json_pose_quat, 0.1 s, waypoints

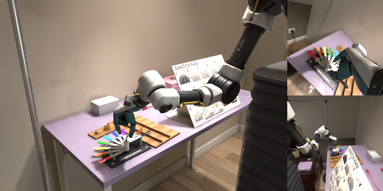R 457 -408 93, 0 0 -100, 33 -94 0, 19, tips 15 23 125, 15 71 126, 6 43 75, -10 41 66, -21 39 60. Base. Camera 858 232 508, -57 -75 -34, -79 61 -1
{"arm": {"position": [0.457, -0.408, 0.093], "rotation": [0.000, -0.986, -0.167, 0.001], "gripper": 0.019, "thumb": [0.015, 0.023, 0.125], "index": [0.015, 0.071, 0.126], "middle": [0.006, 0.043, 0.075], "ring": [-0.010, 0.041, 0.066], "little": [-0.021, 0.039, 0.060]}, "base": [0.000, 0.000, 0.000]}

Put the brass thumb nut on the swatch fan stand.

{"arm": {"position": [0.456, -0.408, 0.092], "rotation": [0.000, -0.985, -0.171, 0.005], "gripper": 0.034, "thumb": [0.015, 0.009, 0.126], "index": [0.016, 0.086, 0.128], "middle": [0.005, 0.048, 0.097], "ring": [-0.010, 0.041, 0.065], "little": [-0.021, 0.039, 0.059]}}
